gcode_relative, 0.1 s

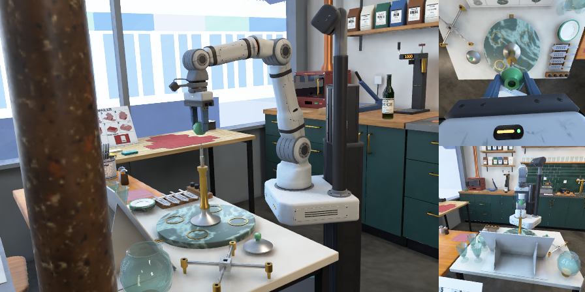R 450 244 358, 0 0 -100, 54 -84 0, 48. Base. Camera 496 1560 557, -8 -98 -20, -99 9 -5

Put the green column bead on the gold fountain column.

G91 G1 X0.0 Y0.0 Z0.0 A0.0 B0.0 C0.0 S37.6
